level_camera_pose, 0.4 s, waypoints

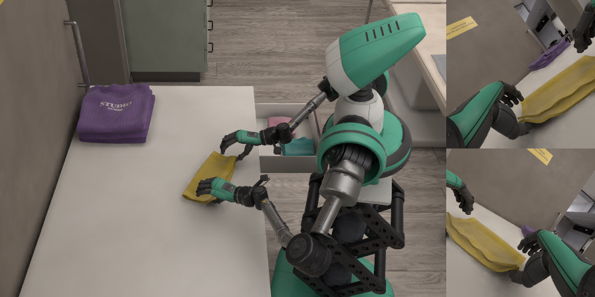R 37 1294 1406, -60 80 -8, -80 -59 9, 46, tips 15 16 124, 21 77 126, 4 78 125, -13 78 122, -27 80 109. L -39 1300 1204, -52 81 26, 72 59 -37, 47, tips 15 -16 124, 21 -77 125, 4 -78 125, -13 -77 122, -28 -80 109. Base. Camera 2139, 1 67 74, 100 -1 0
R509824601440580492420441509046t500500500i500500500m500500500r500500500l500500500 L490825551448581526572559463047t500500500i500500500m500500500r500500500l500500500 B500500500

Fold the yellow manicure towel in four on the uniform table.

R509823601440580493420441509047i500501500 L491824551448581526572559463047i500499500l500499501
